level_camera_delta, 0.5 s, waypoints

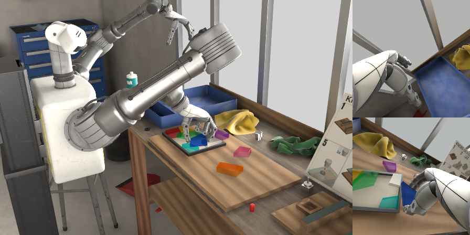R 56 598 1209, -1 100 5, 99 0 14, 56, tips 13 15 134, 26 87 135, 7 86 135, -11 46 60. L 9 356 1744, 0 100 0, -90 0 -44, 104, tips 9 10 133, 25 -112 135, 6 -113 135, -11 -113 131. Camera 688, -2 39 92, 100 4 0

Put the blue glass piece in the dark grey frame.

R450500585510598506485t501521497i499489499m500490498r500500500 L500500500500500500500
